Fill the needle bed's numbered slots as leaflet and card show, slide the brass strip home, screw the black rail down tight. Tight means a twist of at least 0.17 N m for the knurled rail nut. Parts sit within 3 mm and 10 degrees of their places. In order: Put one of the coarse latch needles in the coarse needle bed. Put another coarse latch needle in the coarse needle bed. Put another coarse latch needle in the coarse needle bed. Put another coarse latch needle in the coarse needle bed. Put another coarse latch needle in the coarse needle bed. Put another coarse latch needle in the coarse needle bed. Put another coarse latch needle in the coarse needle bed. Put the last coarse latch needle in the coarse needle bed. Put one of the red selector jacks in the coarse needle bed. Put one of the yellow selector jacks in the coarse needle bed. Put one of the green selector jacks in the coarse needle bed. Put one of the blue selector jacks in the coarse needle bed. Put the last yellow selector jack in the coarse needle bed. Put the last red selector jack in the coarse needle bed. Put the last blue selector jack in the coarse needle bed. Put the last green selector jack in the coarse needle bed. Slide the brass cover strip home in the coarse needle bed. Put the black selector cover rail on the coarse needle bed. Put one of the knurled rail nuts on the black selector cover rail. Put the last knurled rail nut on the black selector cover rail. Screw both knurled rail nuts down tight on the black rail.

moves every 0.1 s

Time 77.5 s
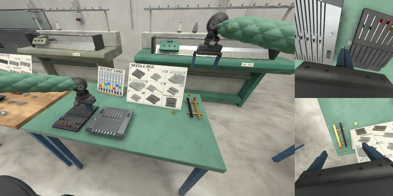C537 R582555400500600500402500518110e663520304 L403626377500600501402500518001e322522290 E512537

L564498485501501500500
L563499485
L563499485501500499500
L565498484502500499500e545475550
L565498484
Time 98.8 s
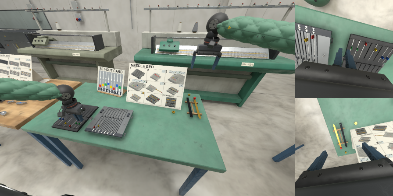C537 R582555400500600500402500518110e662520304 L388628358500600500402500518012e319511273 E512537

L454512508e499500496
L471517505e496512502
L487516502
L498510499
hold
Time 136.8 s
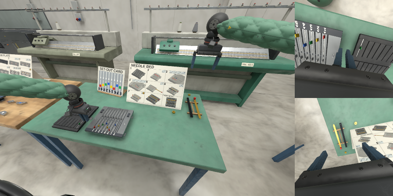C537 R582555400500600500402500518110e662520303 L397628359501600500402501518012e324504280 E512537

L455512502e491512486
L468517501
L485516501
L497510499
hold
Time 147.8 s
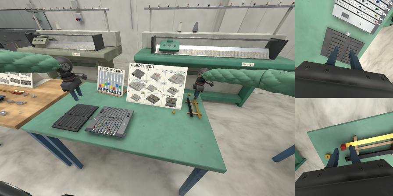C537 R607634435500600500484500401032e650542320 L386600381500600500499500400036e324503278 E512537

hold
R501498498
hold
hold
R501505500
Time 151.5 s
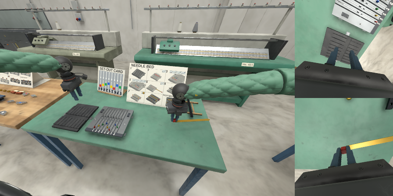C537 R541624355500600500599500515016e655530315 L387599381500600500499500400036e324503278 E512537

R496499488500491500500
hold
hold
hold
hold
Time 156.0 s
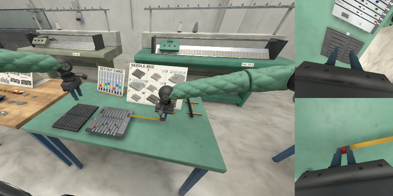C537 R526632366500600500402500518016e639534328 L387599381500600500499500400036e324503278 E512537

R494498500
R495499500
hold
hold
R501498499
hold
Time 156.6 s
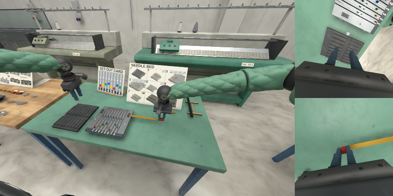C537 R524632366500600500402500518016e637534329 L387599381500600500499500400036e324503278 E512537

R498498499
R489499501
R478499503e475502516
R467499506e466502521
R459498507
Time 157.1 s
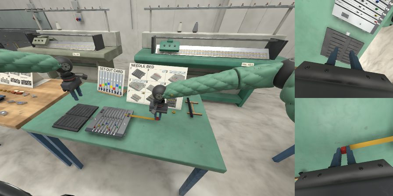C537 R515632368500600500402500518016e629534334 L387599381500600500499500400036e324503278 E512537

R455498508
R454498508
R454499508e452508522
R454499508e452508520
R457498508e455508517
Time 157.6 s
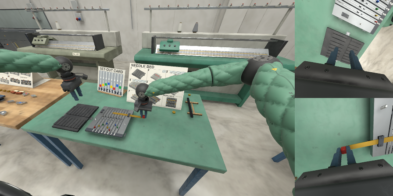C537 R491632372500600500402500518016e608536344 L387600381500600500499500400036e325503278 E512537

R460498506e459507514
R468498505
R478498503
R491498501
hold
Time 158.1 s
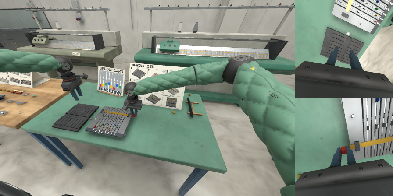C537 R477632374500600500402500518016e595537348 L387599381500600500499500400036e325503278 E512537

hold
hold
R500499499
R497499500
R496498500
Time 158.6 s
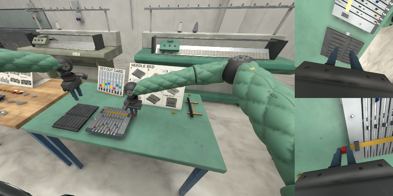C537 R476632374500600500402500518016e594537348 L387599381500600500499500400036e325503278 E512537

R496498500
R496498499
R495498499
R495498500
R495499500
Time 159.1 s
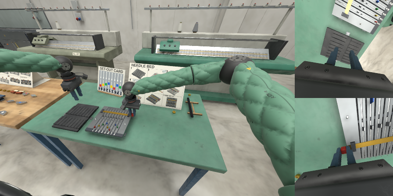C537 R474632375500600500402500518016e592537349 L387599381500600500499500400036e325503278 E512537

R495499500
R496498500
R496498500
R496498500
R496498499
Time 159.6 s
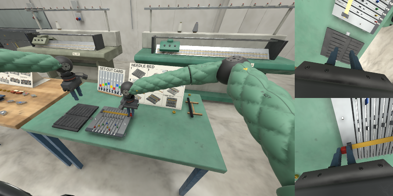C537 R471632376500600500402500518016e589538349 L387599381500600500499500400036e325503278 E512537

R498498499
hold
hold
R500499499500500500510
R500499499500500500509
hold
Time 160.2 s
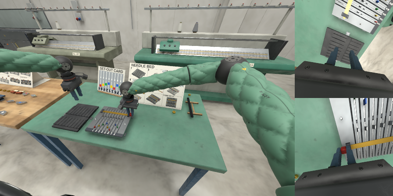C537 R470632376500600500402500518025e588538350 L387599381500600500499500400036e325503278 E512537

hold
hold
R501493498
R502487498
R510482500500502500500
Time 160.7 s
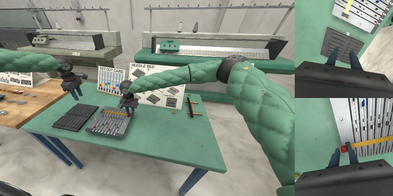C537 R471629375500600500402500518025e589537349 L387599381500600500499500400036e325503278 E512537

R522481502500504500500
R535485505500515500500
R543492505500529500506e530494491
R546498505500538500500e531495490
R546499506500540500500e531496489
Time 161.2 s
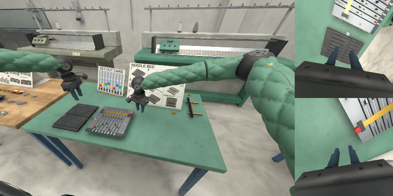C537 R490625379500600500418500558031e604531345 L387599381500600500499500400036e325503278 E512537

R545498506500540500500e531496488
R546498506500540500500
R546498505500540500500
R546499505500540500500
R547499506500540500500e526497486
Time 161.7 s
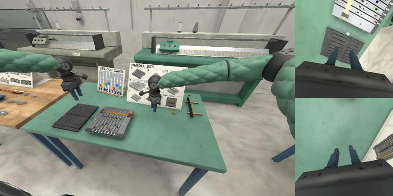C537 R513625383499600500478500597031e623529337 L387599381500600500499500400036e325503278 E512537

R545499506500539500500
R546498506500540499500
R545499506500539499500
R546498508500540500500
R545499509500540500500e521499485
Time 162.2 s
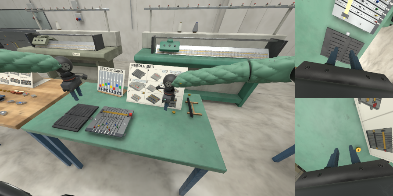C537 R537625387500600500548500588031e638526327 L387599381500600500499500400036e324503278 E512537

R545498510500539500500e518498486
R545498511500539500500e518499486
R545499512500540500500e517501487
R544498513500540499500
R543498514500540499500
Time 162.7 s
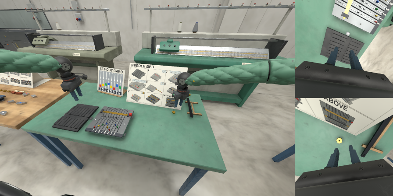C537 R559625395500600500594500535031e649524318 L386600381500600500499500400036e324503278 E512537

R543499515500539500500
R545499517500536500500e509502492
R545500518500529500500
R543505517500519499500
R538513515
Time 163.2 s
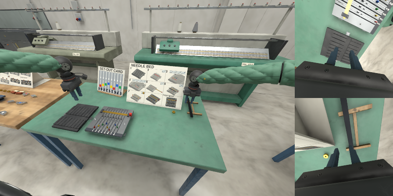C537 R581626404500600499599500484031e656525312 L386599381500600500499500400036e324503278 E512537

R526519510
R516521505501500500500
R507517501
R503511499
R501505499
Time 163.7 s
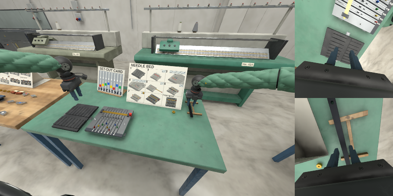C537 R587635407500600500599500484031e657531312 L386599381500600500499500400036e324503278 E512537

hold
hold
hold
R500505499
R500511499
R501512499
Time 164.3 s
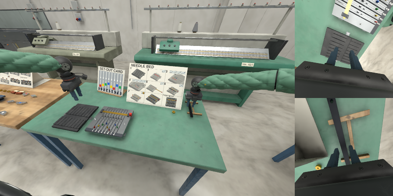C537 R587638407500600500599500484031e657533313 L386599381500600500499500400036e324503278 E512537

R501508499500501500468
R501504498
hold
hold
R500497499
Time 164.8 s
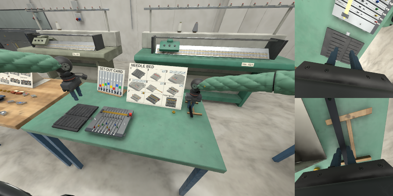C537 R587641407500600500599500483017e657534313 L386599381500600500499500400036e324503278 E512537

R500491499e495496504
R500483499
R500472497
R498464493
R492465479
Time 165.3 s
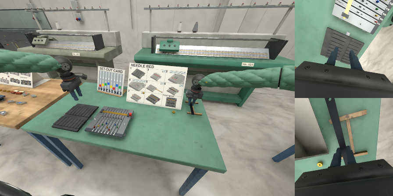C537 R586631406500600500599500483017e658528311 L386599381500600500499500400036e324503278 E512537

R484474464
R480486454e506489490
R479494451e506493491
R477499449e505496493
R477500449e504496494
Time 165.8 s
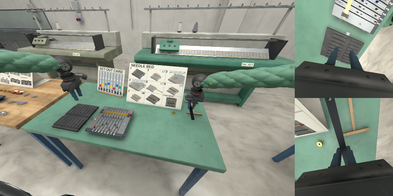C537 R576624384501600500599500483017e663522304 L386599381500600500499500400036e324503278 E512537

R477499450e502496496
R475499450e501498498
R471499453e496497504
R467499457e491496510
R461499462e482495519
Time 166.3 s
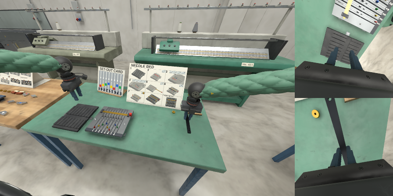C537 R562624360500600500599500483017e663519302 L386599382500600500499500400036e324503279 E512537

R456499468499499500500
R451498476500496500500
R448499484500491501500
R446499493500482501500e459500539
R447499499500474501500e454501539
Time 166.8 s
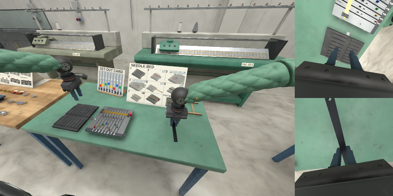C537 R537625349500600500600500497017e648517317 L386600382500600500499500400036e324503279 E512537

R446498503500470500500e451503539
R446498505500469500500e453507536
R446498507500469501500e452508533
R447499507500469501500e451510531
R447498507501469501500e452510528
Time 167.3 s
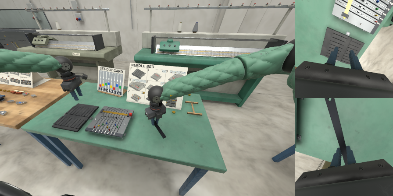C537 R509625351501600499587500550017e623518334 L387599381500600500499500400036e325503278 E512537

R447498507501469501500e450511526
R447499506500469500500e451511524
R447498506500469500500e449513522
R447498507500469501500e451513519
R446498507500469501500e448517518
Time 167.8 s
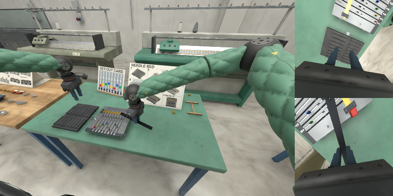C537 R481624355501600499545500589017e597522345 L387599381500600500499500400036e325503278 E512537

R448498507501475501500e450516515
R448499506501481501500e448516513
R447498507501489501500e446515511
R448498506e447512508
R453499506
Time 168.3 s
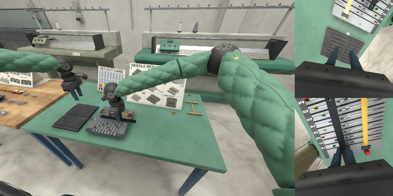C537 R453625358500600500518500598017e572527350 L387599381500600500499500400036e325503278 E512537

R462501505
R474505503
R484508501500500500500
R494508500
R499506499
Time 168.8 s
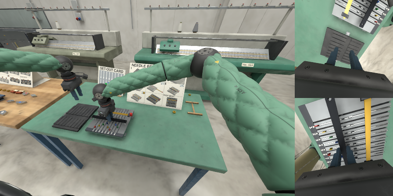C537 R440628360501600500518500598017e560531351 L388599381500600500499500400036e326502278 E512537

hold
hold
R500498499
hold
R501499499
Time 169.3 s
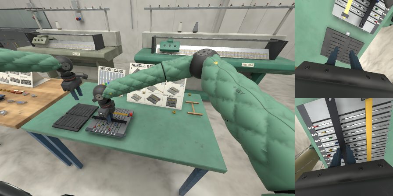C537 R440629360500600500518500598017e559532351 L388599381500600500499500400036e326502278 E512537

R502500499
R502501499
R501502499
R501502499
R501503499
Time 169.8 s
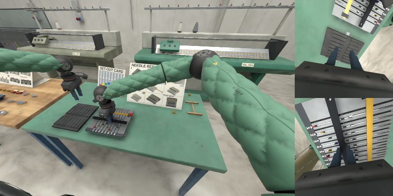C537 R440630360500600500518500598017e559533351 L388599381500600500499500400036e326502278 E512537

R501503499
R500504499
R501503499
R501503499
R501503498
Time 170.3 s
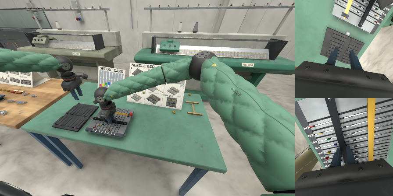C537 R440633360500600500518500598017e559534351 L388599381500600500499500400036e326502278 E512537

R500502498
hold
R501499499
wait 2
R501499499500500500510
R501499499500500500509
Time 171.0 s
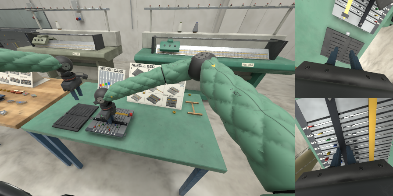C537 R440634360500600500518500598018e559535351 L388599381500600500499500400036e326502278 E512537

hold
hold
R500496499 L497498499
R500489499 L491498500
R505481500 L483498502
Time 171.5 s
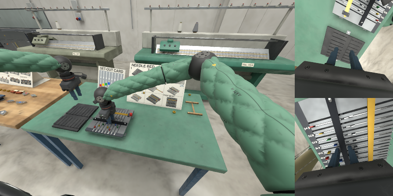C537 R440632360500600500518500598026e559534351 L385599382500600500499500400036e325503277 E512537

R514474502501499500500 L476498503
R527477506501493500500 L472498504
R542486511500485500500 L471498504
R554495514499479500516 L470498505
R557498515500477500500e547504496 L471498505500501500500
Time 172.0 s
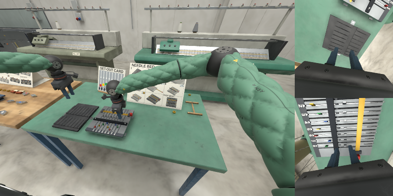C537 R459625366500600500495500600040e576529350 L370599385500600500499500400036e322507273 E512537

R556499514500477500500e545503494 L473498504
R554499513500477500500e543506493 L478498502
R554499514500477500500e544507491 L486498500
R556498515500477500500 L494498499
R556498514500478500500
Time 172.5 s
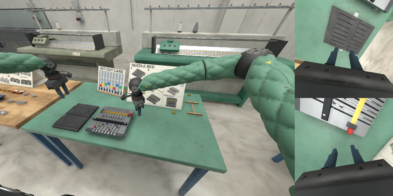C537 R487625375499600501455499589042e602530345 L362599386501600500498500400036e321508270 E512537

R557499514500477499500
R555499514500477499500
R556499514500477500500e537505484
R556499514500477500500
R556498515500477500500
